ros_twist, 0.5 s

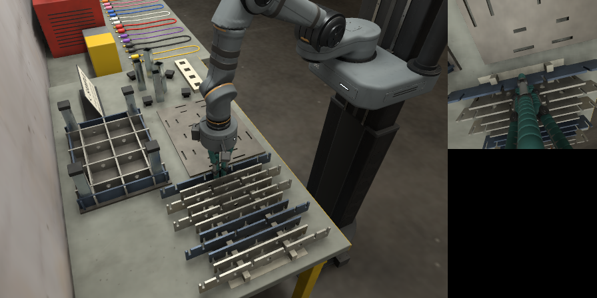R 540 78 40, 0 0 -100, -87 -50 0, 11. Base. Camera 806 684 783, -30 -65 -70, -91 42 0

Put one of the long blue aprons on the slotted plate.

twist: {linear: {x: 0.001, y: 0.000, z: 0.072}, angular: {x: 0.00, y: 0.00, z: 0.00}}
gripper: {position: 0.000}
cmd_vel: {linear: {x: 0.000, y: 0.000}, angular: {z: 0.000}}
